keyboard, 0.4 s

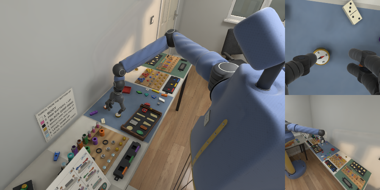R -137 1008 1032, -14 99 6, -91 -15 39, 57, tips 0 -40 177, 15 39 178, -15 39 178. Base. Camera 1901, 5 63 77, 100 -7 0

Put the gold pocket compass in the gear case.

> d21 f4 w5 k3 l7
